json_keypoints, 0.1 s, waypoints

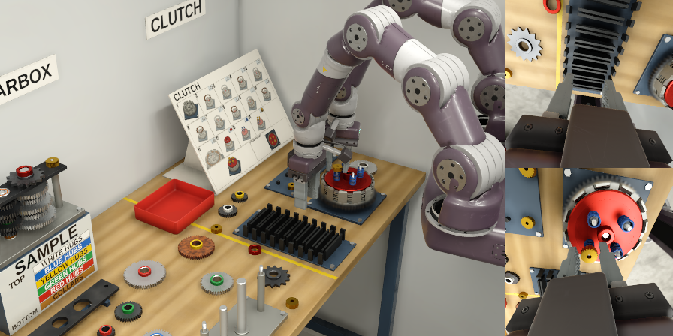R 419 -196 116, 0 0 -100, -98 -19 0, 32. L 427 14 135, -1 0 -100, -14 -99 0, 45. Base. Camera -35 1343 1019, 36 -79 -50, -91 -41 0
{"right": {"points": [418.4, -195.5, 236.5, 444.4, -190.7, 116.6, 393.5, -200.4, 116.4]}, "left": {"points": [428.0, 14.0, 255.3, 422.5, -18.3, 135.3, 431.5, 46.2, 135.2]}, "base": [0.0, 0.0, 0.000]}

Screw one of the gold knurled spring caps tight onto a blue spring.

{"right": {"points": [419.4, -195.3, 236.2, 431.0, -172.5, 116.1, 407.5, -218.8, 116.2]}, "left": {"points": [427.6, 14.3, 254.6, 422.5, -18.1, 134.7, 432.0, 46.3, 134.5]}, "base": [-0.2, 0.0, 0.000]}
